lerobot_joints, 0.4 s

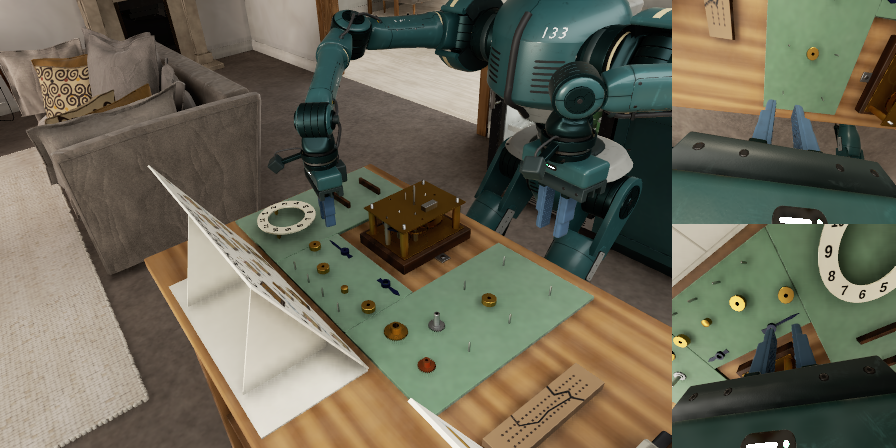R joints 100 13 -115 63 -70 75 -119, 571 -89 81, 0 0 -100, -28 -96 0, 22. L joints 121 64 -115 117 -76 88 -137, 393 286 171, 0 0 -100, -10 -99 0, 22. Torso joints 348. Base. Camera 976 634 621, -42 -72 -56, -82 56 -10
{"right_j1.pos": 100.4, "right_j2.pos": 13.0, "right_j3.pos": -115.5, "right_j4.pos": 63.0, "right_j5.pos": -69.9, "right_j6.pos": 74.9, "right_j7.pos": -118.8, "right_grip.pos": 20, "left_j1.pos": 121.4, "left_j2.pos": 64.3, "left_j3.pos": -114.8, "left_j4.pos": 116.6, "left_j5.pos": -76.3, "left_j6.pos": 87.7, "left_j7.pos": -136.8, "left_grip.pos": 20, "t1.pos": 348.4, "forward.pos": 0.0, "left.pos": 0.0, "turn_left.pos": 0.0}

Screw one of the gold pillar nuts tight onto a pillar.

{"right_j1.pos": 94.9, "right_j2.pos": 10.7, "right_j3.pos": -116.5, "right_j4.pos": 51.9, "right_j5.pos": -70.1, "right_j6.pos": 73.3, "right_j7.pos": -122.9, "right_grip.pos": 20, "left_j1.pos": 121.4, "left_j2.pos": 64.3, "left_j3.pos": -114.9, "left_j4.pos": 116.7, "left_j5.pos": -76.4, "left_j6.pos": 87.7, "left_j7.pos": -136.8, "left_grip.pos": 20, "t1.pos": 349.0, "forward.pos": -0.2, "left.pos": 0.2, "turn_left.pos": 0.0}
